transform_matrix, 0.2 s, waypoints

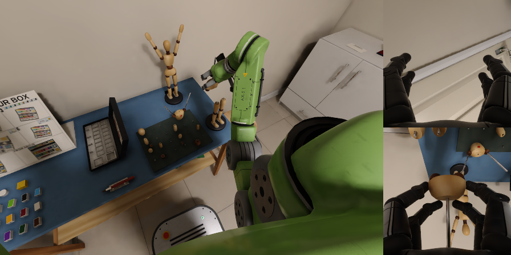R 566 -312 1011, 59 11 -80, -17 99 1, 58, tips 18 -36 147, 18 37 147, -18 17 143, -18 -16 143. L 338 523 1600, 28 85 -45, -38 -34 -86, 125, tips 18 70 147, 18 -70 146, -18 -70 147, -18 70 147. Base. Head -23 56. Camera 99 -27 1448, 52 -22 -83, -39 -92 0
right matrix: -0.792 -0.171 0.586 0.566 -0.133 0.985 0.108 -0.312 -0.596 0.008 -0.803 1.011; gripper: 0.058; thumb: 0.018 -0.036 0.147; index: 0.018 0.037 0.147; middle: -0.018 0.017 0.143; ring: -0.018 -0.016 0.143
left matrix: 0.883 -0.380 0.277 0.338 -0.411 -0.338 0.847 0.523 -0.228 -0.861 -0.455 1.600; gripper: 0.125; thumb: 0.018 0.070 0.147; index: 0.018 -0.070 0.146; middle: -0.018 -0.070 0.147; ring: -0.018 0.070 0.147
base: 0.000 0.000 0.000
head: -0.397 0.974

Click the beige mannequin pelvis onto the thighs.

right matrix: -0.798 -0.162 0.580 0.540 -0.130 0.987 0.098 -0.345 -0.588 0.003 -0.809 0.996; gripper: 0.043; thumb: 0.018 -0.025 0.144; index: 0.018 0.019 0.143; middle: -0.018 0.020 0.144; ring: -0.018 -0.020 0.144
left matrix: 0.883 -0.380 0.276 0.338 -0.411 -0.339 0.847 0.523 -0.228 -0.861 -0.455 1.600; gripper: 0.124
